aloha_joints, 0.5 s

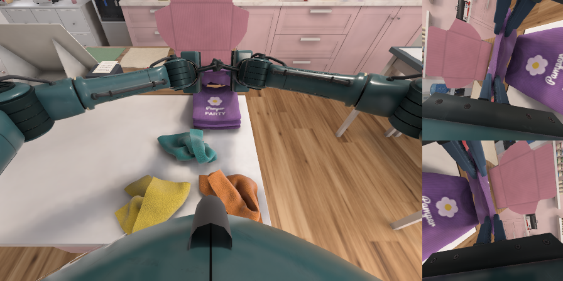R joints 83 26 -94 83 23 -45 -9, 696 -65 978, 88 22 -42, 44 -1 90, 7. L joints 81 22 -90 80 23 -49 -12, 694 35 974, 88 -21 -44, -45 -1 -89, 7. Torso joints 365. Base. Head 0 49. Camera 108 0 1290, 66 0 -75, 0 -100 0
[1.406, 0.377, -1.566, 1.403, 0.395, -0.848, -0.203, 0.06, 1.454, 0.462, -1.634, 1.447, 0.409, -0.780, -0.162, 0.07, 0.365, 0.000, 0.000, 0.000, -0.002, 0.852]

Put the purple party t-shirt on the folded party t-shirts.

[1.352, 0.422, -1.574, 1.529, 0.391, -0.923, -0.165, 0.04, 1.406, 0.507, -1.645, 1.567, 0.410, -0.856, -0.134, 0.07, 0.365, 0.000, 0.000, 0.000, -0.001, 0.852]
